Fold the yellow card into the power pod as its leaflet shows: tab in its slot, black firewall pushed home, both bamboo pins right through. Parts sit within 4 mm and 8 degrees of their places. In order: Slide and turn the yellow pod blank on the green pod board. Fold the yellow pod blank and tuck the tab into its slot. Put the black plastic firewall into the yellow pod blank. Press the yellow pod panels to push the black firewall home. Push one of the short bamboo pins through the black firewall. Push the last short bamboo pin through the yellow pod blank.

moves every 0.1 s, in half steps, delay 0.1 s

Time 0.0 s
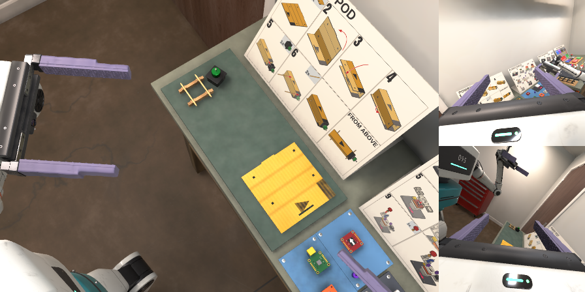C571 R536668246434507575566457562128e536702148 L470622296600507495495504400128e396683335

hold
R500494500 L500494500
R500480500e500482500 L500480500e500480500
R500464500e500464500 L500464500e500464500
R498456499e500456500 L498456499e500456500
R500458500e500458500 L500456500e500456500
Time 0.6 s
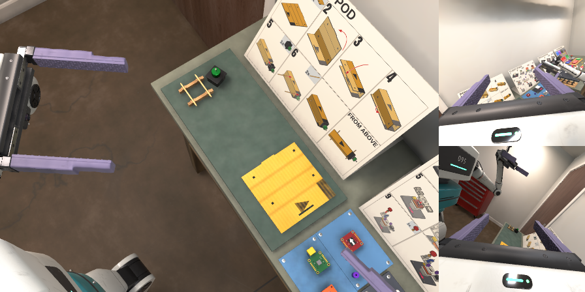C571 R535661246434507575566457562128e537695148 L469615296600507495495504400128e396676335

R500464500e498460499 L502464501e498464499
R500478500e498472499 L500478500e499478497
R500492500
hold
hold
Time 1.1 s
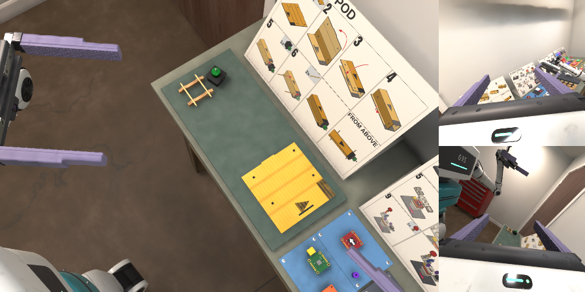C571 R536656246434507575566457562128e536689147 L469610296600507495495504400128e396671335

L500498500
hold
B503500504
B511500517
B521501533
R501502506 L501502506 B526501541
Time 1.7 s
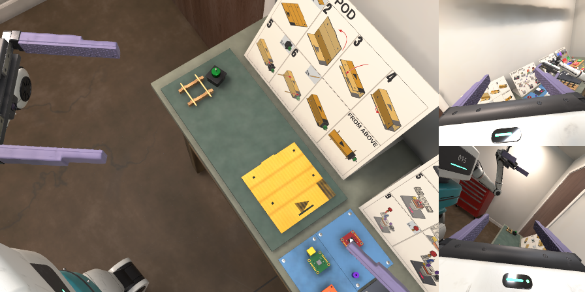C571 R536656251432507573564457564128e543689156 L468609299600507499498505400128e392671336

B523501536
B512500520
hold
L500498493
hold
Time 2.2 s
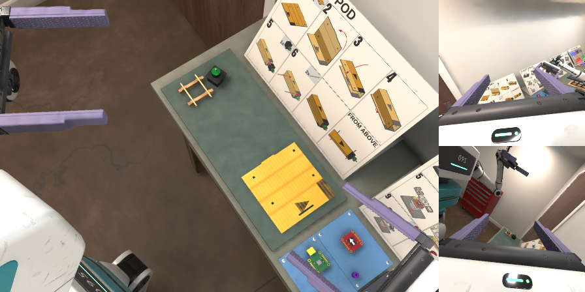C571 R538656267425507566558457569128e550689169 L466609308600507507507505400128e388671338

hold
hold
hold
L531534482505506508492
L562568467506514516485
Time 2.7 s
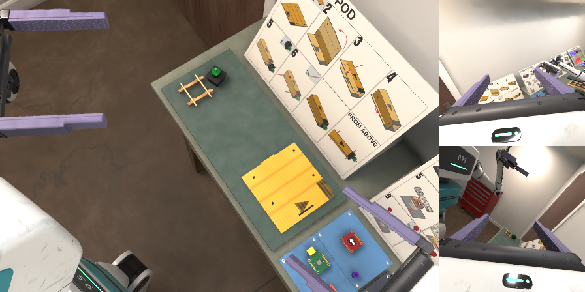C571 R537656267426507567558457569128e550689169 L467610308600507507506505400128e389672338

L572578463507516519500
L570578462509516520480
L567580463510516518500
L566582464509516520492e541526488
L566584464509518520500
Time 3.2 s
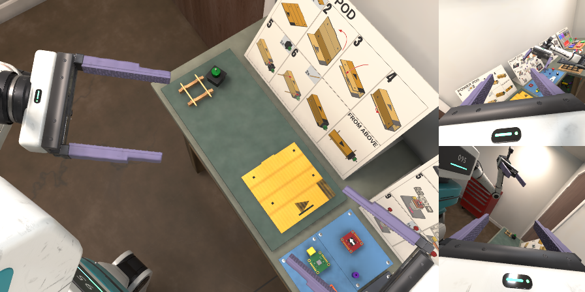C571 R538656267426507567558457569128e550689169 L486632297596525493489513401097e398679335

L565586463510518521491
L561588466510518521500
L560588467509518523491
L558590469509518523500
L558590469512518522493
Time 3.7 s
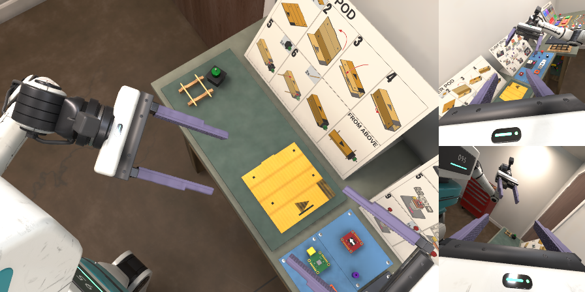C571 R538656267426507567558457569128e550689169 L504656288587546480470517406079e409684332

L556592469511518524500
L554592473511520524500
L551594476511520524500
L550596478511520524500e553504477
L551596481512520525500e557500475
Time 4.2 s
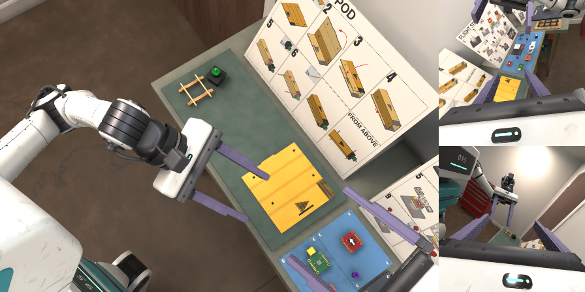C571 R538656267426507567558457569128e550689169 L519682280570566471449517416072e422685327

L549594484513522528500e560492474
L546592487513522528500
L543592490513522528500
L542588494512522525500
L540584497512522525500
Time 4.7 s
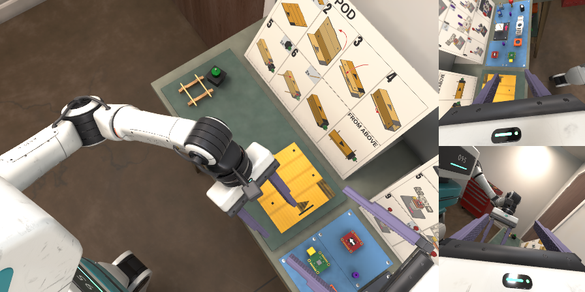C571 R538656267426507567558457569128e550689169 L532708276543584468428510431072e439681318

L538580503513522528500
L534570506512520525500
L522542503507512514500
hold
L501500503503500499500
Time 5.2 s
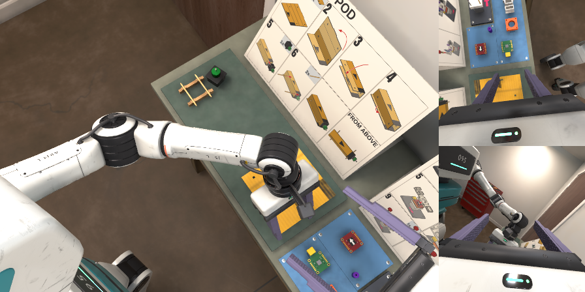C571 R538656267426507567558457569128e550689169 L540725276520593470417500445072e453675308

hold
L502504501
L503524502500498500500
L503544502
L502538501
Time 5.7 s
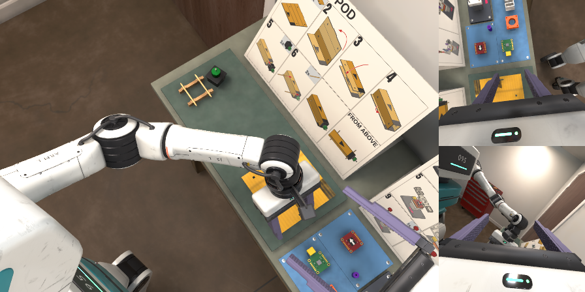C571 R538656267426507567558457569128e550689169 L540729276520593471417500444072e453677307

L499522502
L501508503
L499502504
L498502503
hold
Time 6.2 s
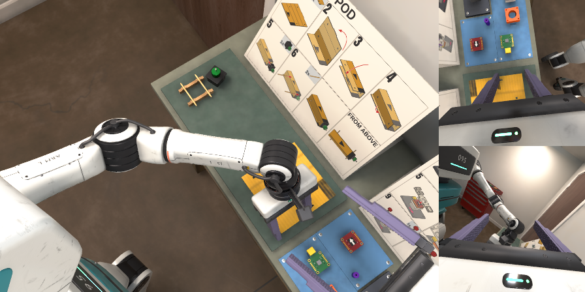C571 R538656267426507567558457569128e550689169 L540733277521593471417501444072e452678307

hold
L500502500500500500482
hold
hold
hold
hold
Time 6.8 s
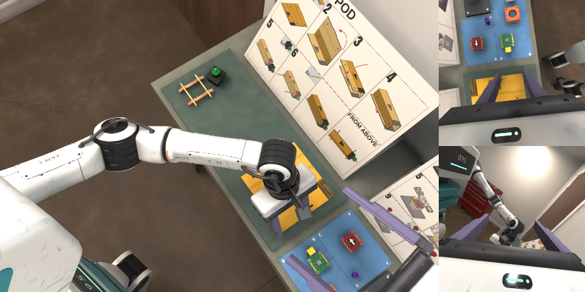C571 R537656267426507567558457569128e550689169 L540733277521593471417502444058e452678307

hold
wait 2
L496492502498498503500
L491484506498494503500
L478486519500486500500e475512524
L462494533501478498500e454526537
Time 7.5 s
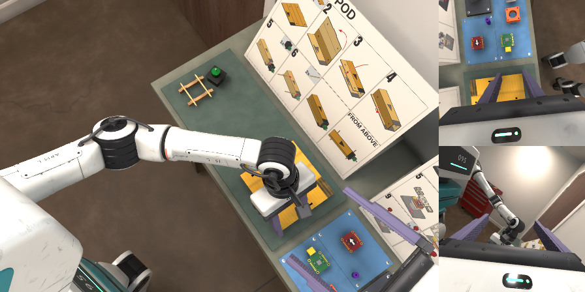C571 R538656267426507567558457569128e550689169 L539731278522593471419500441057e449679310

L454498542500474500500
L453500543499472502500
L454500542499472502500
L455500543500474500500
L463500543500474500500
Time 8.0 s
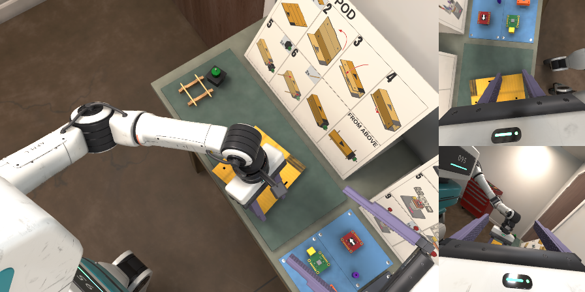C571 R538656267426507567558457569128e550689169 L526730290529593478437501422058e433684321

L472502539499470502500
L488500533499466502500
L504500527500464500500
L515500521502464501500
L521500519502464501500
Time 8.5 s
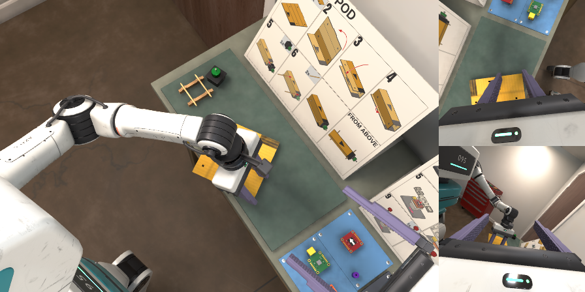C571 R538656267426507567558457569128e550689169 L522730299534593487465500406057e429686323

L522500521500464500500e516506487
L521500523501464498500
L518500524501464498500
L517500525500462500500
L516500527500462500500
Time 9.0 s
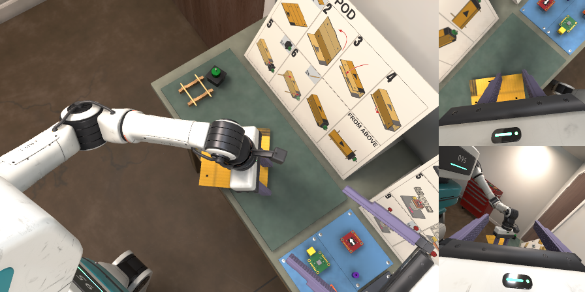C571 R538656267426507567558457569128e550689169 L528730305536593500499500400058e433687320

L514500526502464501500
L510500528502464501500
L509500530501462498500
L506500530501462498500
L505500529500464500500
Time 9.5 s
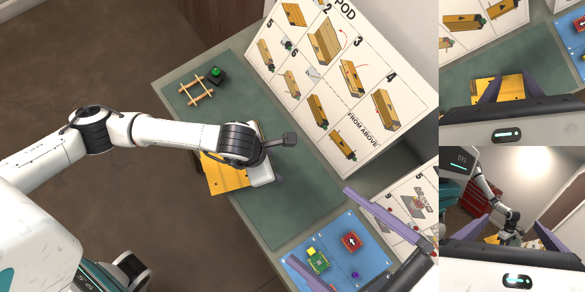C571 R538656267426507567558457569128e550689169 L531730313533593513535501406058e437686317

L504500527500466500500
L502502523500470500500
L500508514503482499500
L500514507500494500510
hold
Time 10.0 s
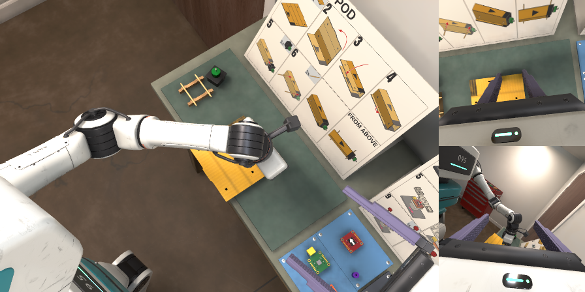C571 R538656267426507567558457569128e550689169 L532732319529593521557501418058e440685315

L500504500500500500500
hold
hold
hold
hold
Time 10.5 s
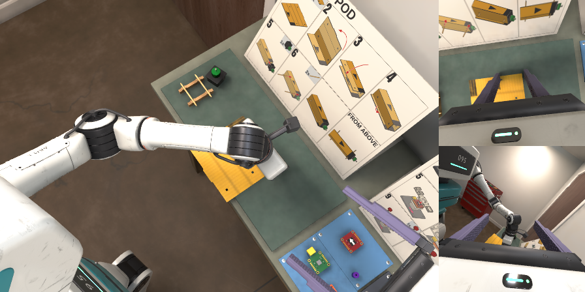C571 R538656267426507567558457569128e550689169 L532733319529593521557501418068e440686315

hold
L493472496
L487446491500502500500
L482452488503510499500
L478472483506518499500e482504512
L474490481507526500500e472512513
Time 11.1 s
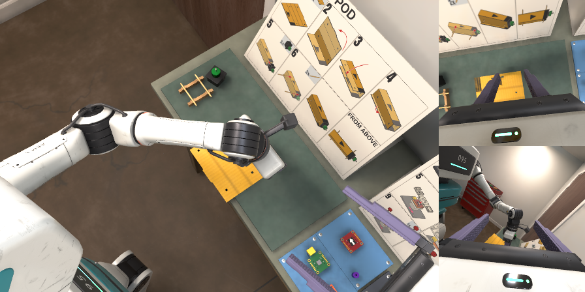C571 R538656267426507567558457569128e550689169 L528724317531593521553502415068e437684318

L471502479509532501500
L468506479509534501500
L466506478507534500500
L469506478508534498500
L469506478508534498500
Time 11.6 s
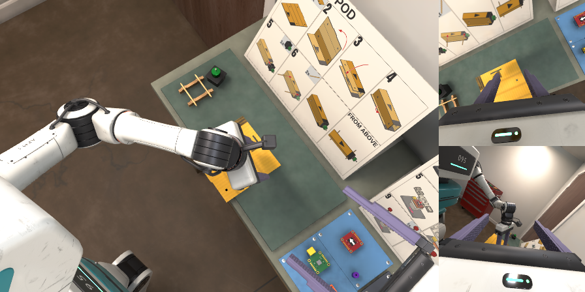C571 R538656267426507567558457569128e550689169 L520724311538591518525509404068e427687323

L469506478509534501500
R499506504498500499468 L469506478509534501503
R496536528490506501500 L468506476507534500500
R492566552483510501460 L469506478508534498500
R488580562478512500460 L469506478510534499500
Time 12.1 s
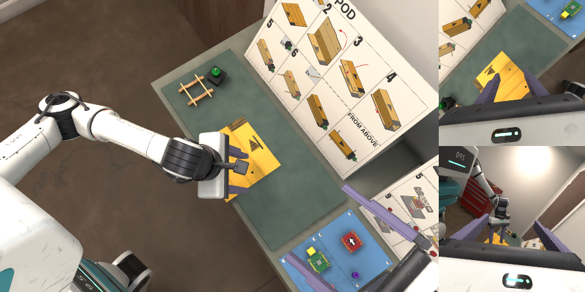C571 R537661271428510568560461570116e550691170 L511726304544589513492518402071e416688328

R490582563477514499460 L468506476507534500500
R491584558477514499460 L468506476507534500500
R492586557478514500460 L468506476508534498500
R492588557476514501464 L468506476508534498500
R490588556476514501500 L468506476509534501500
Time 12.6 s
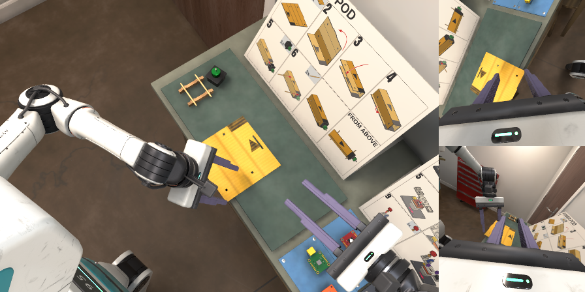C571 R534685288436525572568476569016e548694175 L502727298548587506462527412071e405687331

R491588554477514499500 L468506476509534501500
R492588549477514499500 L469506478508534498500
R490590548477514499500 L468506476508534498500
R491592547475516498500 L466506475509534501500
R490592544474516500500 L468506476509534501500
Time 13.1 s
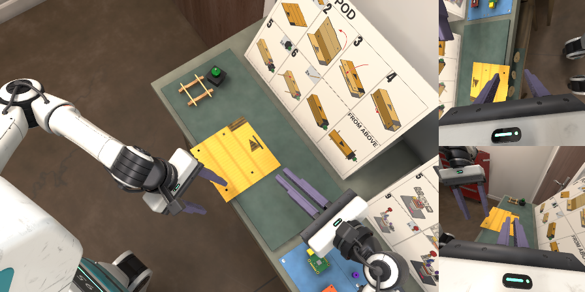C571 R531710302445542572577492564010e547697184 L493729291549587497435534432071e397684333

R491586539476514501500 L470504480507532500500
R494552524487508498500 L480502487503520499500
hold
L501500498500500500500
R501500498
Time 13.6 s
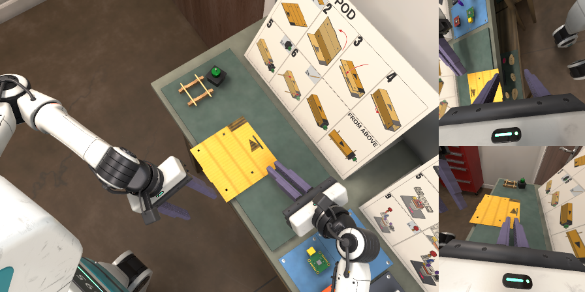C571 R530724309451551570582500558010e545699189 L488730288549587492424537447071e393683334

hold
R499502502 L499504502
R491512511499502502500 L501516503502500497500
R481524521 L502530504504500493500
R481528521 L501538506505502492500
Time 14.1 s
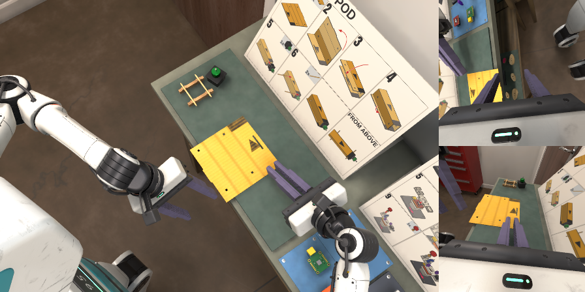C571 R528726310451551570582500557010e544700191 L488732288550586493425539447071e391685333

R486528517 L504538505507502493500
R492526509 L504534505507500493500
R496524502 L506528506504500493500
R501518498 L509516508
L511504509
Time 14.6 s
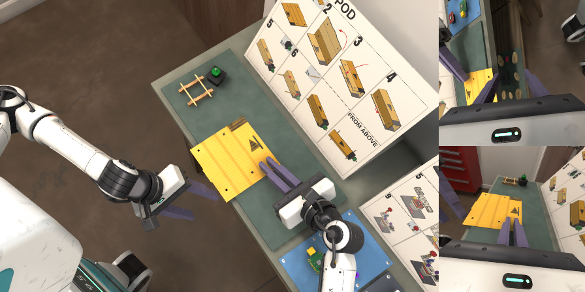C571 R525731314451550571582500557010e542702193 L489741290555583497427547450071e387689330

L508490505
L503478502
L502472501
L503472502
L507468504
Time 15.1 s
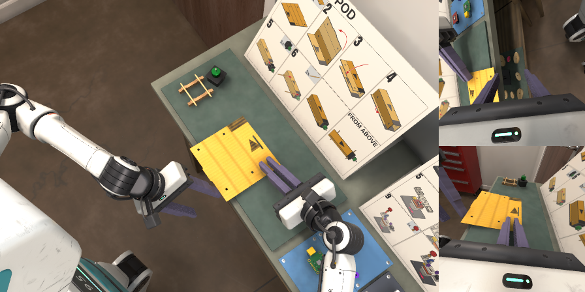C571 R526731314451550571582500557010e542702193 L490736291555583497427547450070e389686332

L508466505
L513462509
L517460511
L520460513
L525462516
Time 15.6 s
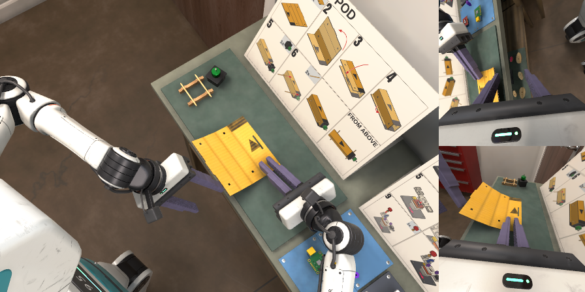C571 R526731314451550571582500557010e542702193 L493726292555583497427546450070e393682334

L528462519
L532464521501500498503
L534470522
L537472524
L539476525499500502500
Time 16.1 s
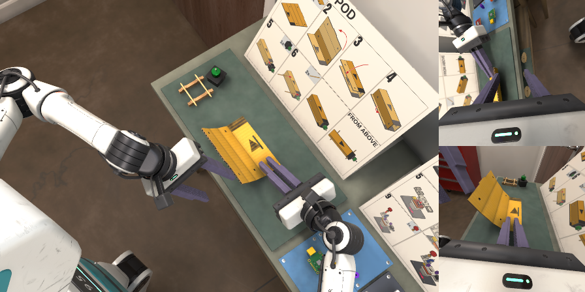C571 R526731314451550571582500557010e542702193 L500717297556583497427547450070e400677336

L539480525
L537484527498500503500
L537488527498500503500
L539494528498500503500
L539498528495500504500
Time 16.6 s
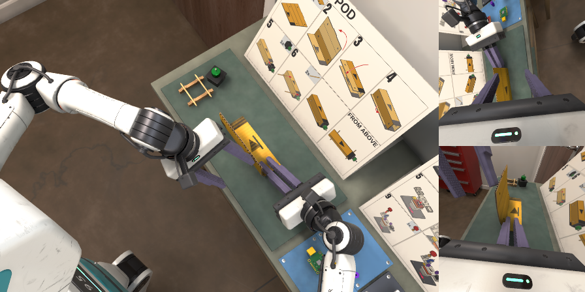C571 R526731314451550571582500557010e542702193 L511712304553585495426544449073e409674336

L539502528494500506500
L539508528496498507500
L537514527495498508500
L536518526493500510500
L532524524493500510500
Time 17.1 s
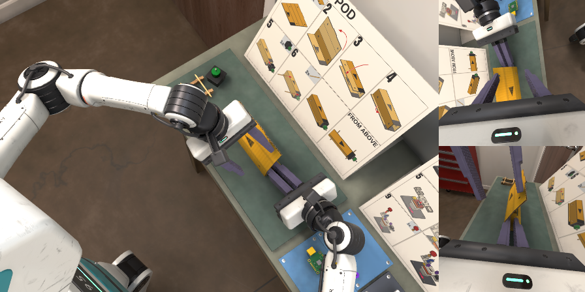C571 R526731314451550572582500557010e542702193 L521713311546588490423535447073e420672334

L529530521493498510500
R493518496 L524536518492498512500
L519538515491500513500
L512536510491500513500
L507534507494498513490
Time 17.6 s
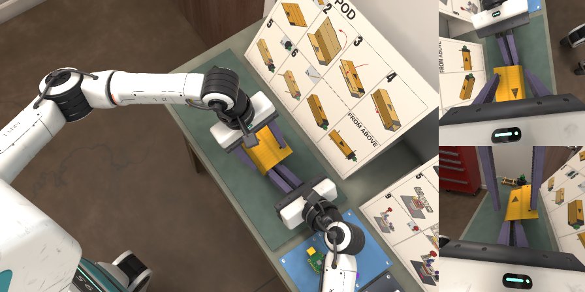C571 R526731314451550572582499557010e542702193 L527722316536592482419521445073e430672329

L502534504495498511500
R493518496494500498491 L499534502495500508479
L496532499496500507500
R495518497492498497500 L491532496497500508478
L491530496
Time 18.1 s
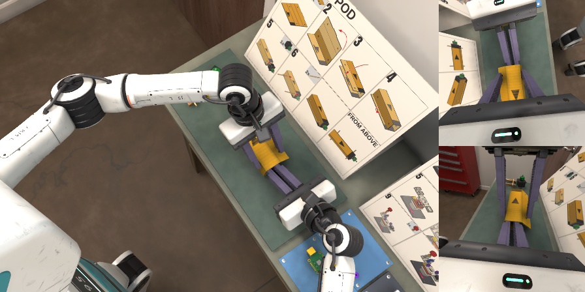C571 R526731314452549573583498556010e542702192 L527726315529593477418512444051e434672327

L496524499
L494522498
hold
hold
hold
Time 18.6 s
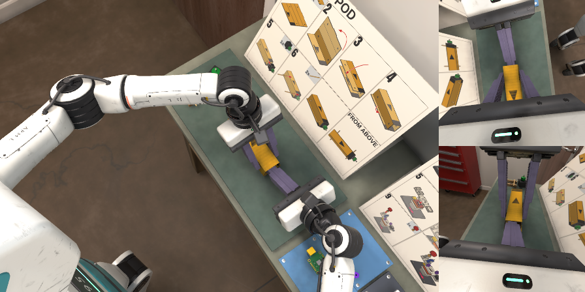C571 R526731313451549572582498557000e542702192 L526727315528593477418511444042e433672327

hold
R500518500494500501500 L497510498499502502500
R500516500499500504500 L498504496499504502500
R500516500509498508500 L499502497497504505500
R501516498514498512500 L503504499496502507500
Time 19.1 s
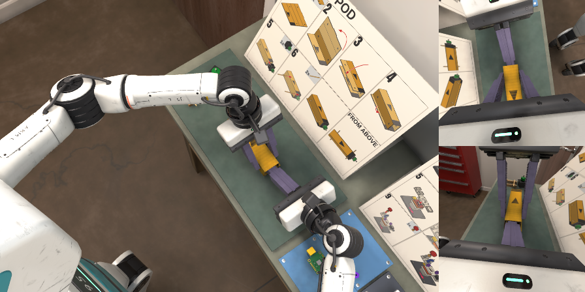C571 R526731314450545574582499557000e540704191 L525727314527593476417510445041e434672327

R502516497509500508500 L500506500497502505500
L498510499497502505500
hold
hold
L499510497499500502493
